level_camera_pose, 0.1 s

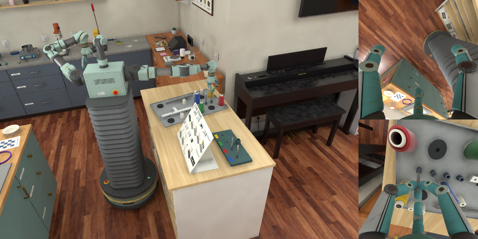R 225 1105 1999, 2 100 1, -100 2 -9, 3, tips 0 -10 146, 7 4 146, -9 5 146. L -830 854 2137, 0 100 0, 100 0 9, 142, tips 0 82 147, 71 -41 147, -71 -41 147. Base. Camera 1232, -3 57 82, 100 5 0
R556776750502600501400502491003t500500500i500500500m500500500 L293713784500600500600500509142t500500500i500500500m500500500 B500500500

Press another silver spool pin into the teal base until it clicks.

R556767749502600501400503491021t500522486i473484477m528484478 L292713784500600500600500509142
